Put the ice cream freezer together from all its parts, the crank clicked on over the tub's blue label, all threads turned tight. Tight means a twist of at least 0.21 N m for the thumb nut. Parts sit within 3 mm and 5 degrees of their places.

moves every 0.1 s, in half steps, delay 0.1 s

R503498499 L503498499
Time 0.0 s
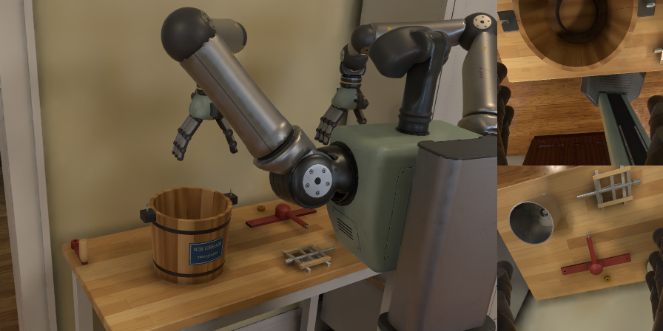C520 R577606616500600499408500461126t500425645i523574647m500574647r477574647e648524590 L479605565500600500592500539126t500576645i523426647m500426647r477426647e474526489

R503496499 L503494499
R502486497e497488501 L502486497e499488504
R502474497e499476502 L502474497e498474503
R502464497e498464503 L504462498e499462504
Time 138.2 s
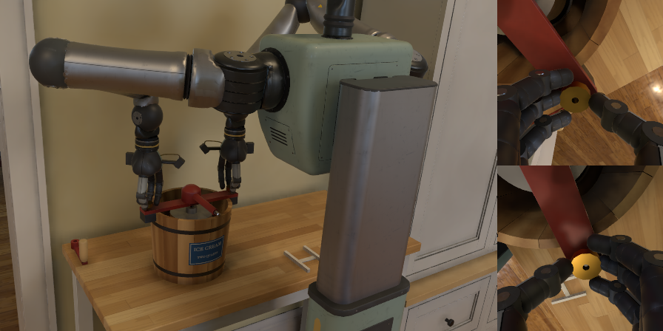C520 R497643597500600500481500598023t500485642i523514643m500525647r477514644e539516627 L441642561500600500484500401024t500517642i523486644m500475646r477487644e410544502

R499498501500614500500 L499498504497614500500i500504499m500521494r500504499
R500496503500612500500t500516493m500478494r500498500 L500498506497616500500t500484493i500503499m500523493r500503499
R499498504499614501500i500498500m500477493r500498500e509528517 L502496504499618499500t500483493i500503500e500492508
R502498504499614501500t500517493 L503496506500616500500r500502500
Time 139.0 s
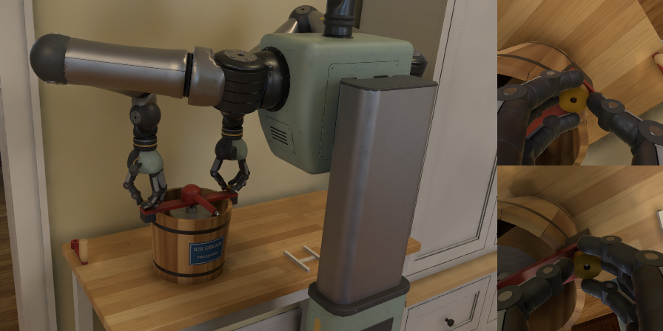C520 R495643598501600500600499505022t500486643i523507642m500525647r477507642e543529636 L440642563500600500405500531023t500515643i523494643m500474647r477494642e410542504

R506498503500616500500t500514495i500501501r500501501 L507498501499618499500t500487494m500524493
R506498503500614500500t500513495m500478494e509526511 L507498501500616500500t500487495i500499501m500523494r500499501e500492508
R507500501500612503500t500512495i500502501m500479494r500502501 L508498500500614500500t500488495
R507500501500614503500t500510496i500502501m500482495r500502501 L507498498500616500500
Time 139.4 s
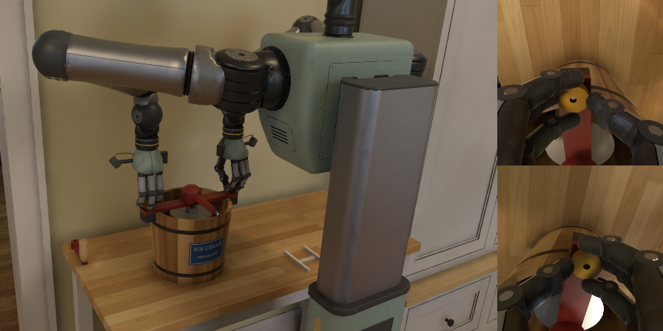C520 R496643600501600500568499427022t500485644i523508643m500525648r477507643e546536639 L441642564500600500464500593023t500515643i523494643m500474647r477494642e411540506

R507500501500614500500t500509496i500503501r500503501 L507498498500614500500t500488495e500494503
R506500500500614500500t500508497m500483496e500502500 L506498497500616500500t500489496i500499500m500521494
R507500498500614500500t500507497i500502501e501496501 L506498497499616499500t500494498i500496501m500518495r500497501
R506498497500616500500m500482495 L506498497499616499500i500497501m500518495
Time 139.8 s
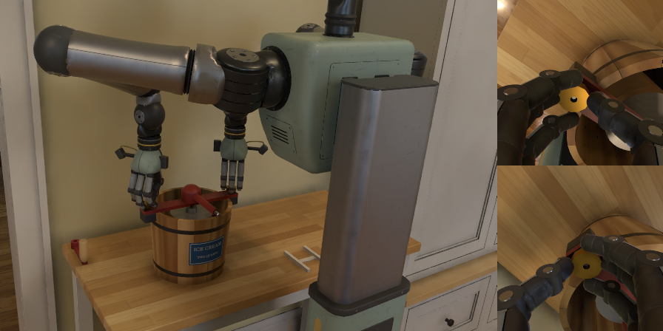C520 R497643600500600500490500400023t500485644i523510644m500525648r477510644e548540641 L443642564500600500547500588023t500516644i523493644m500475648r477493643e411539507

R506500497500614500500r500501500e500502500 L503498497500616500500t500495498i500497501r500496501
R506500497499614501500e499494499 L503498497500618500500t500496499i500497501m500516496r500497502e503492503
R506500497500616500500e499500499 L503498497500614500500t500493498i500499500m500517495r500499501
R503500497500614500500e497498500 L503498500500588500500t500490497i500501500m500517495r500501500
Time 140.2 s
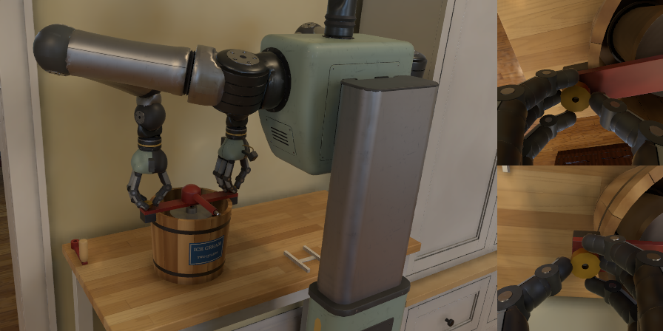C520 R498643599500600500418500443023t500483644i523511645m500524648r477511644e548540642 L443642562500600500598500519024t500518644i523489645m500476648r477490644e411538506

R503500497500610500500t500510496 L506498497499562499500t500488495i500502499m500516495r500502499
R504500496500590500500e502512504 L504498498499534499500t500490497i500501500m500515496
R504500493499560501500t500512495i500499499m500483495r500499500 L504498498500510500500t500490496
R503498494500532500500 Lt500489496i500501500m500516495
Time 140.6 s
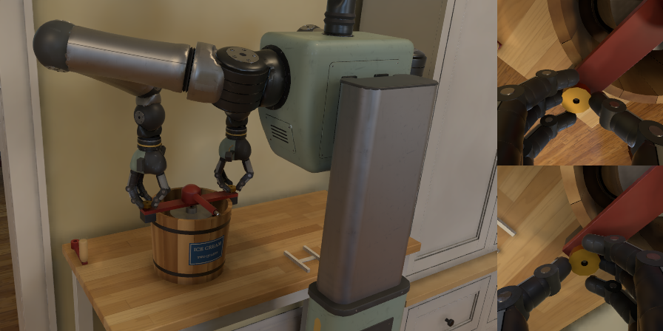C520 R498643599500600500401500517023t500483644i523511645m500524648r477511644e548542642 L443642563500600500596500471023t500517644i523490644m500477648r477491644e411537507

Lt500490496
Rt500512496m500482495r500499500
hold
L504498498t500491497i500499500m500516495
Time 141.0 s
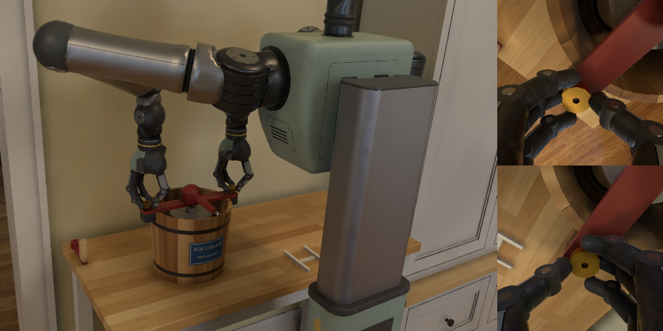C520 R498643598500600500405500531022t500484644i523510644m500524648r477510644e548543642 L443642563500600500596500471023t500517644i523491644m500477648r477491644e411537506

Lm500515496r500499500
Rt500506498m500490498 Lt500496498m500508498
R501500499501498501500t500500499m500499500 L503498500500498500500t500500499i500501500m500501500r500501500
R501500499501494501500t500499500i500501500m500501500r500501500 L503498500500496500500t500501500i500501500m500499500r500499500
R500500500500494500500 L503498500500496500500i500499500
R500500500499488499500t500499500i500502500m500501500r500502500 L500498500500488500500t500501500i500498500r500498500
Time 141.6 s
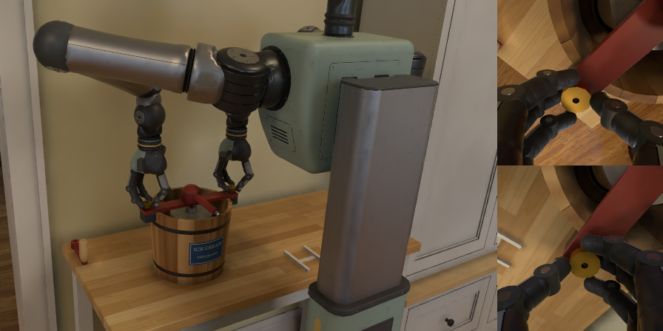C520 R498643598500600501404500528025t500482644i523510644m500525649r477510644e548543642 L443642563500600500596500473025t500519644i523490644m500475648r477491644e411537506

R500498500500474500500i500502500r500502500 L499498501500474500500t500501500m500499500r500498500
R501498501501448501500t500495500i500506501m500504500r500506501 L501498501500448500500t500505500i500494500m500496499r500494500
R501500501500416500500t500490500i500512502m500506499r500513502e497478497 L501498501501418501500t500510500i500487501m500494499r500487501
R502500504500396500500t500488500i500513502r500514502 L501500501501398501500t500511500i500485502m500494499r500486502
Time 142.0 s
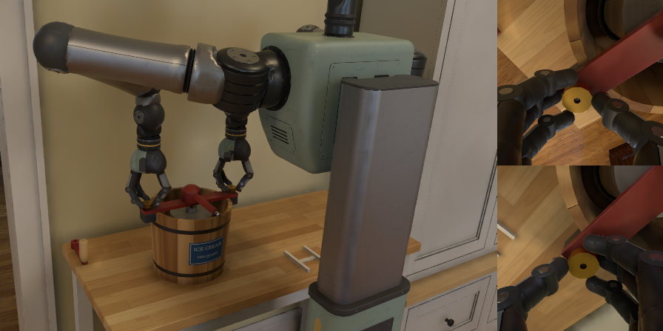C520 R497643598500600500400500507029t500480645i523513644m500526649r477512644e548542641 L443642563500600500600500495029t500521645i523488644m500474648r477488644e411537506

R500498503500390500500t500492500i500511502m500502499 L501498501501390501500t500507500m500498499r500489502
R503498500500390500500t500497500m500499499r500506501e493470490 L501498501501390501500t500503500m500501499e501504501
R501498501501392501500m500497499 L501498501501392501500i500497500r500497500
R501498501500390500500i500502500r500502500 L501498501501392501500i500498500m500502500r500498500
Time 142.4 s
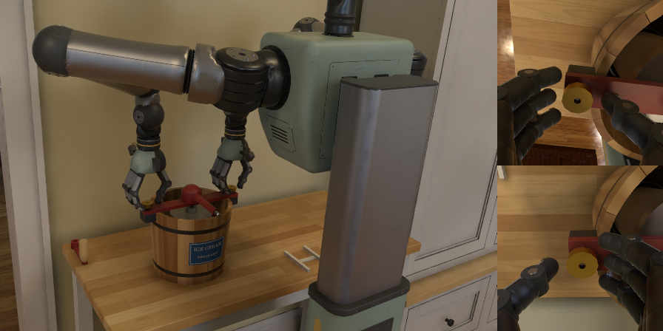C520 R497643599500600500426500433043t500470645i523526646m500530647r477526646e546535640 L442642563500600500574500568042t500530645i523474646m500470647r477474646e411539506

R501498501501388499500e490472485 L501498501501390501500e497504503
R500498500501390501500 L500498500501392501500
R500500497500390500500e490472485 L500498500501392501500
R500500497500390500500 L501498499501390501500
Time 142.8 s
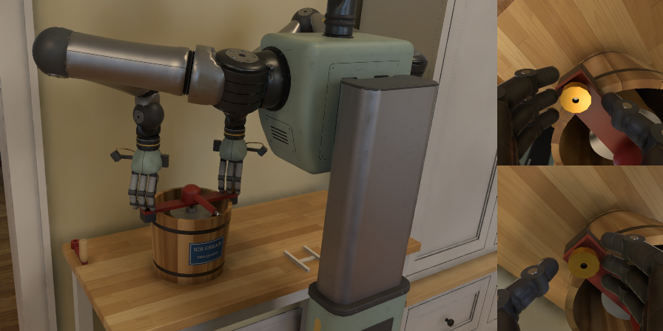C520 R497643599500600500500500400040t500470645i523528646m500528647r477527646e545529637 L442642564500600500501500600040t500530645i523472646m500472646r477472646e411540505

R500498497501392501500 L501498499501392501500e499500499
R501498499501390501500 L500498497500392500500
R501498499501390499500e485468475 L501498499500392500500
R501498499501404499500 L501500499501404501500
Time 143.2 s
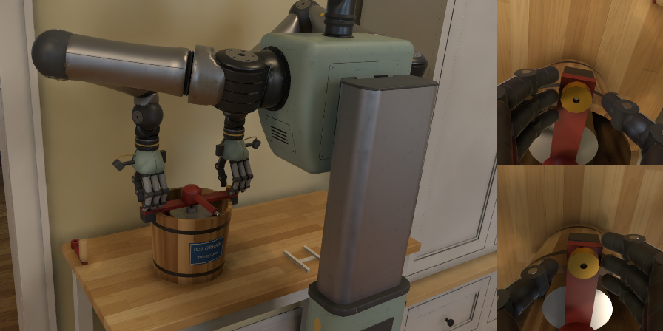C520 R496643599500600500574500432040t500470645i523528646m500528647r477528646e542523633 L441642563500600500427500569040t500530645i523472646m500472647r477472646e410541505

R500500497500428500500 L500500497501430501500
R500502497500456500500 L500500497500456500500
R501500499500482500500 L501498499500482500500
L503498500
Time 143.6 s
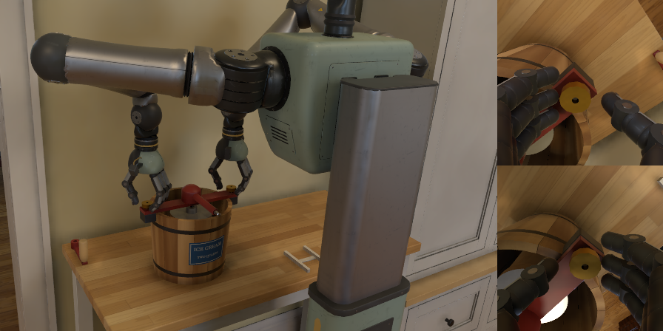C520 R495643598500600500598500482040t500470645i523528646m500528647r477528646e540519629 L441642563500600500402500521040t500530645i523472646m500472647r477472646e410542504

hold
hold
R503498500t500503500i500497500m500496500r500497500 Lt500497500i500503500m500503500r500503500
Rt500507500i500493500m500493500r500493500 Lt500493500i500506500m500507500r500506500
Rt500510500i500490500m500490500r500490500 Lt500490500i500509500m500510500r500510500
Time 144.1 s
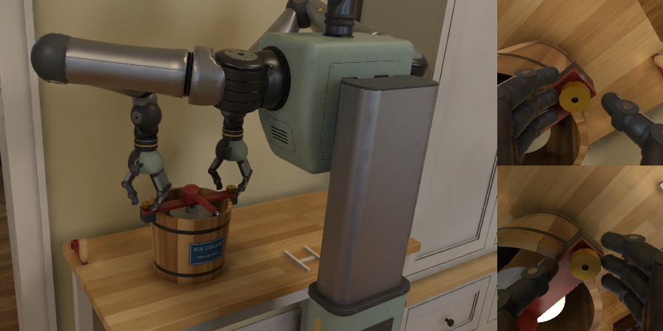C520 R495643599500600500599500484039t500470645i523528646m500527647r477527646e540519629 L441642563500600500402500519039t500529645i523473646m500472647r477473646e410542504

Rt500512500i500489500m500500499r500489500 Lt500489500i500511500m500504500r500511500
Rt500503499i500500499m500497499r500500499 Lt500497499i500500499m500502499r500500499
Rt500509495i500499498m500493497r500499498 Lt500491496i500501499m500506498r500501499
Rt500515492i500496497m500488496r500496497 Lt500484492i500505497m500511496r500504497
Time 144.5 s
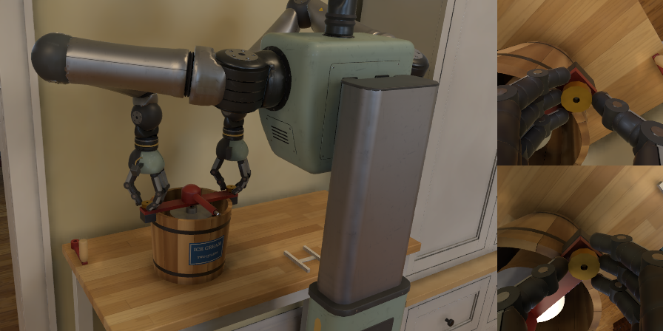C520 R496643599500600500599500483027t500480645i523518646m500525647r477517646e540519629 L441642563500600500402500519026t500520645i523482646m500476647r477482646e410542504

Rt500510495i500496498m500490497r500496498 Lt500483491i500508497m500513496r500507497
R503498500499512501500t500508498i500496500m500487498r500496500 L503498500500512500500t500482492i500510497m500518495r500510497
R504498501499534501500t500503500i500500501m500488498r500500501 L504496498500532500500t500484493m500519495
R506498503501556501500i500500501r500500501e505512510 L506496500499556501500m500520494e500492508
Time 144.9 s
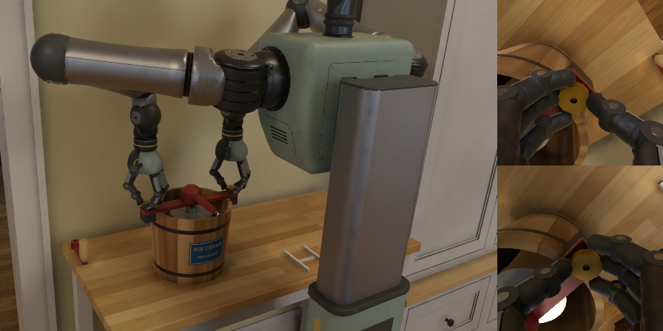C520 R495643599500600500598500480024t500484642i523515644m500525647r477515644e540519630 L440643563501600500402500522022t500515642i523488643m500475647r477488643e410542504

R504498501501576501500t500506498i500499500m500487497r500499500 L507498501499574501500t500484493i500503500m500522494r500503500
R504498501499588501500t500509497i500497500m500487497r500497500 L507498501500586500500t500483493
R504498501499590501500t500512495i500496499m500485496r500496499e511524518 L507496501500590500500i500502500r500502500
R504498498499592501500t500514494i500495498m500483495r500496498 L507498501500592500500
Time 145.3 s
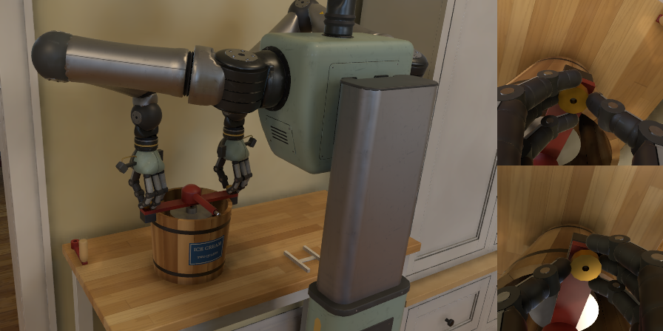C520 R496643600500600500574500433024t500483643i523514645m500525647r477514645e542523633 L441642564500600500425500566023t500515642i523492642m500474647r477493642e410541505

R500498497499590501500t500515493i500496498m500481494r500494497 L508498500500590500500e502488513
R503500500500580500500t500513494i500498499m500482494r500496498 L506498497499578501500t500485493i500502499m500525492
R506498500500562500500t500510496i500501501m500483495r500500501 L507498498499560501500t500486495i500500501m500523493r500500501
R506498500500538500500t500512495i500500501m500481495r500500501 L507498498500538500500t500488495i500499501r500499501
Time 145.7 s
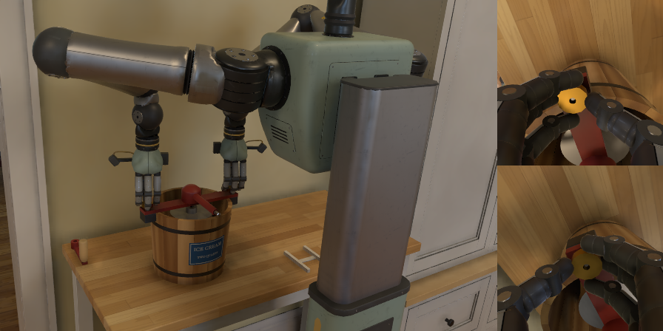C520 R496643600500600500519500402023t500485643i523510643m500526647r477509643e544528637 L441642564500600500480500598022t500514643i523494642m500474648r477494642e411540506

Rt500514494i500499500m500479494r500499500 L506498497500518500500m500522493
Rt500515493i500497499m500478493r500497499 Lt500489496i500498501m500519495r500498501
Rt500516493i500495498m500477493r500496499 Lt500490496
Lt500491497i500498501m500518495r500498501
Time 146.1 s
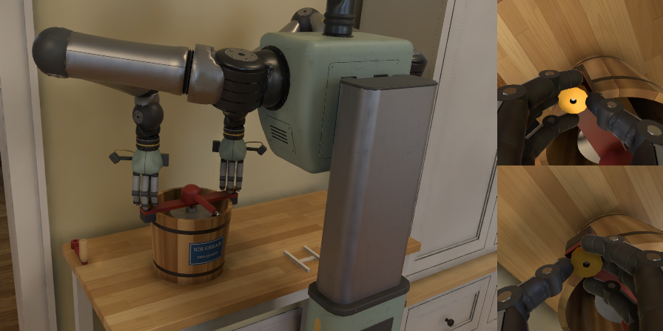C520 R496643600500600500502500400023t500485643i523510644m500526648r477509643e545530637 L442642564500600500496500600023t500514643i523493643m500474648r477493643e411540506

R510498498500512500500t500515494i500497499r500499500 L504500498500512500500t500492497i500498501r500498501
R510498498500532500500t500514494m500478493 L506500497500532500500t500493497
R511498500501538499500e500504500 L506498497499540501500i500498500m500517495r500498500
R510498498501530499500t500513495i500499500m500479494r500501501 L507498498500534500500m500518495
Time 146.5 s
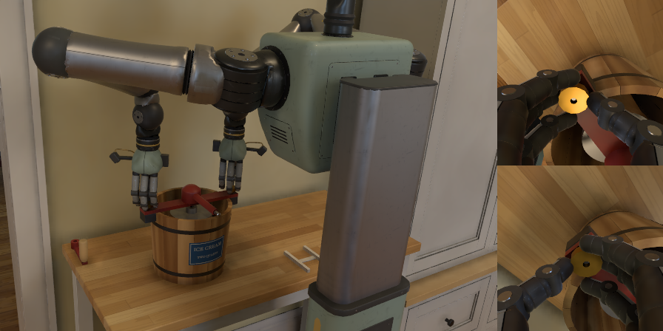C520 R496643600499600500490500400023t500485643i523508643m500525648r477506643e546531638 L442642564500600500506500600024t500516644i523491644m500474648r477491644e411540506

R508498497500520500500 L508500500500522500500
Rt500510497i500502501m500480495r500502501 L507498498500510500500t500490496m500518495r500501500
Rt500511496i500501501 L507498498t500489496i500501500m500519495
Rm500480494 Lt500488496i500502500
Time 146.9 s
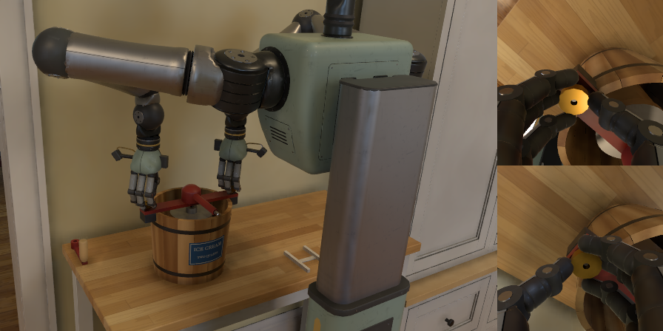C520 R497643600500600500475500403023t500485644i523508643m500525648r477507644e546531638 L442642564500600500523500597024t500516644i523489644m500475648r477490644e411540506

Rt500510496m500481494 Lt500488495m500519494
R506500500500504500500t500513495i500498500m500479494r500499500 L507498498500504500500t500483493i500504499m500522493r500503499
R506500500500508500500t500514494i500498499m500478493r500498499 L507500498500510500500
R506500500501530501500 L507500498500530500500r500503499
R507500498501562501500t500513495 L508498497499562499500m500523493e502494507
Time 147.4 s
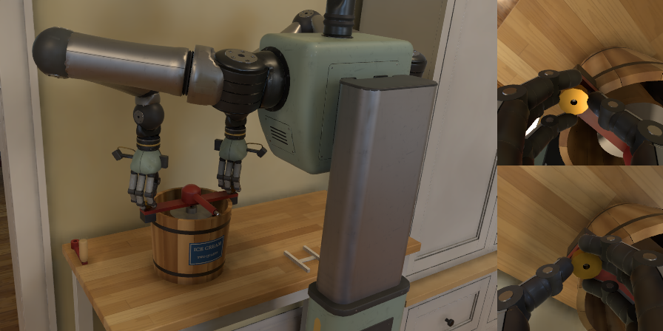C520 R497643600500600499472499404022t500485644i523507644m500525648r477508644e546531639 L442642564500600500526500597023t500516644i523493644m500475648r477492644e411540506

R507500498500586500500 L510498495499586499500e502490507
R504498498500594500500 L506498497500594500500t500486494m500522493e500494500
R504500498500582500500 L503498497500582500500
R501500501500562500500m500479493r500499500 L504500496500562500500t500487495i500499501m500521494r500499501
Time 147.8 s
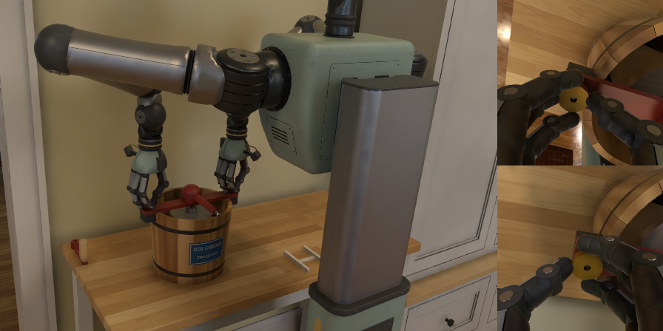C520 R498643599500600500426500433023t500485644i523507643m500526648r477507643e547536640 L443642564500600500573500568023t500515644i523494643m500474648r477494643e411538507

R503500500500538500500t500513495m500477493 L503500500500538500500m500520494
R503498500500518500500t500510496i500501501m500478493r500501501 Lt500487495m500521493
R503498500t500511495r500500501 L501498501500504500500t500488495i500501499
hold
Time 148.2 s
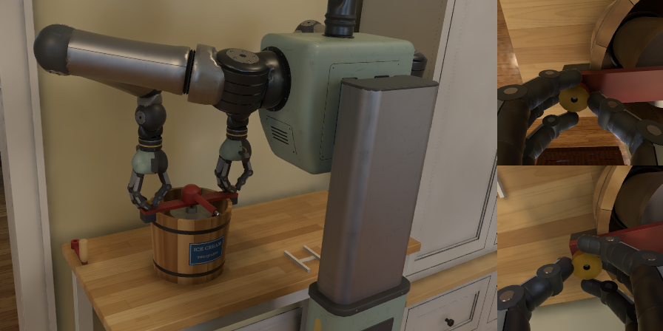C520 R498643599500600500409500459022t500485644i523507643m500525648r477507643e548539641 L443642563500600500590500543023t500516644i523492644m500475648r477493644e411538507

Rt500510496 Lt500489496r500499500
Rt500505498m500489497 Lt500494498i500499500m500511497
Rt500499500m500499500 Lt500499500i500499501m500500501r500501500
R503496500m500501500r500501500 L503496500t500501500m500499500r500499500
Ri500501500r500502500 Li500499501
Rt500499500i500502500m500500499 L503498500t500501499i500498500m500500499r500498500
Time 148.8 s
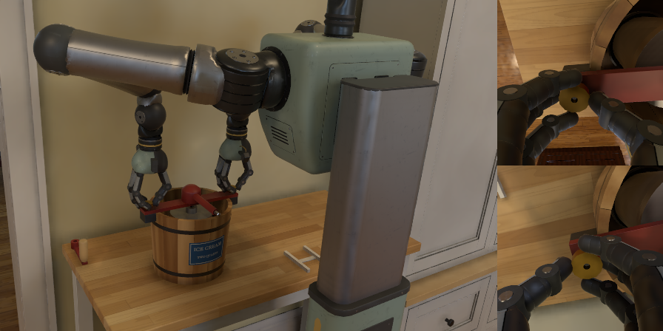C520 R498643599500600500409500459025t500484644i523508644m500527649r477507644e548538641 L443642563500600500591500542026t500517645i523492644m500473649r477492644e411538507

Rm500501500r500503500 Li500498500m500499499r500498500
R503486500t500495500i500506500m500504499r500506500 L503486500t500505499i500494500m500495499r500494500
R504466498t500491500i500513501m500506499r500514501e503474497 L503466500t500510500i500487502m500494499r500487502
R504446498t500488501i500517502m500507499r500517502e507462498 L504444498t500512501i500483502m500493499r500483502
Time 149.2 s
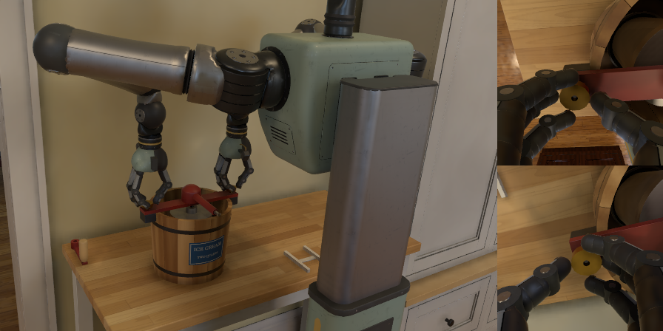C520 R498641599500600500409500459031t500481644i523512644m500529648r477512644e548538641 L443640563500600500591500542032t500520644i523488644m500470648r477488644e411538507

R504428498t500489500i500515502m500505499r500515502e511446494 L503426497t500510501i500485502r500485502
R504436498t500492500i500510501m500501499e510448493 L501434499m500499500
R504470498i500505501m500499500r500505501e503474494 L504470498i500495500m500501499
R501492499m500498499 L503492500m500503500r500498500
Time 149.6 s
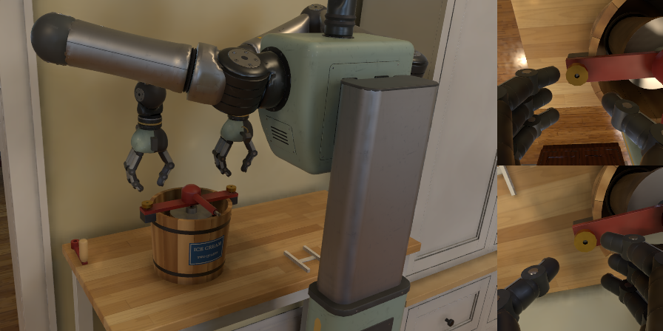C520 R498628599500600500409500460047t500470645i523528646m500534647r477528646e551527640 L443627563500600501591500542047t500530645i523472647m500466647r477472646e412533503

Rm500497500 Lm500503500
Ri500501500m500497500 Li500499500m500503500r500499500
Rm500497500
hold
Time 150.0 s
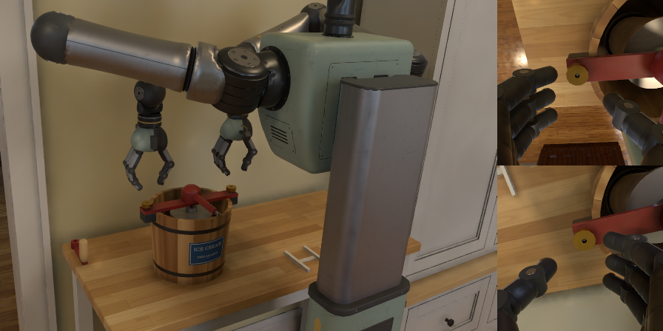C520 R498628599500600500409500460045t500468645i523530647m500531647r477529647e551526640 L443627563500600500591500542045t500531645i523470646m500469647r477471646e412532503

R506498497 L506498500
R504498498 L506498500
hold
hold
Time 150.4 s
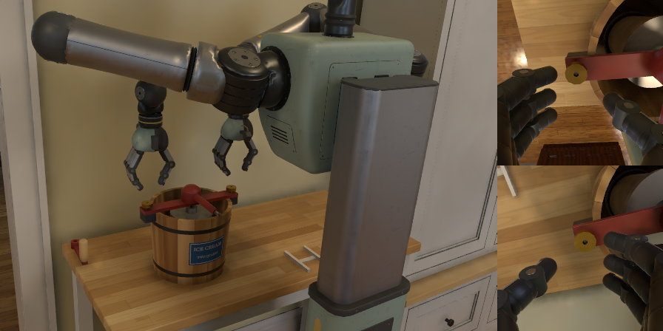C520 R498628599500600500409500460044t500468645i523530647m500530646r477529647e551526640 L443627563500600500591500542044t500531645i523470646m500469647r477471646e412532503

hold
Lr500499500
Lt500507502i500489503m500494502r500490502
Lt500521504i500466502m500480503r500469502
Lt500535502i500447494m500466501r500450496
